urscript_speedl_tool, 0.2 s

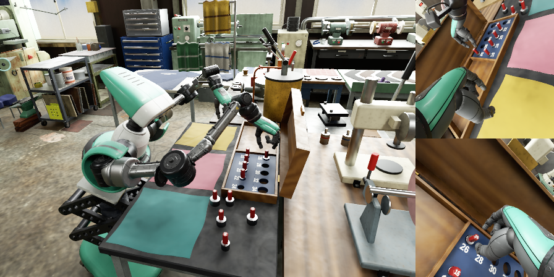R 217 519 889, 1 100 1, 99 -1 -12, 20, tips 15 23 124, 15 71 126, 6 43 74, -10 40 66, -21 40 59. L 52 494 1111, -1 100 -1, -59 0 81, 25, tips 15 -19 125, 15 -75 125, 7 -44 74, -10 -40 66, -21 -39 59. Base. Camera 606, -2 47 88, 100 3 0

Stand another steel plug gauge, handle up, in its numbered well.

speedl(in_tool([-0.122, -0.023, -0.036, 0.00, 0.00, 0.09]), a=5) # right
rq_move(203) # right
set_thumb([0.000, 0.000, 0.000]) # right
set_index([0.000, 0.000, 0.000]) # right
set_middle([0.000, 0.000, 0.000]) # right
set_ring([0.000, 0.000, 0.000]) # right
set_little([0.000, 0.000, 0.000]) # right
speedl(in_tool([0.000, 0.000, 0.000, 0.00, 0.00, 0.00]), a=5) # left
rq_move(188) # left
set_thumb([0.000, 0.000, 0.000]) # left
set_index([0.000, 0.000, 0.000]) # left
set_middle([0.000, 0.000, 0.000]) # left
set_ring([0.000, 0.000, 0.000]) # left
set_little([0.000, 0.000, 0.000]) # left
set_base([0.000, 0.000, 0.00])
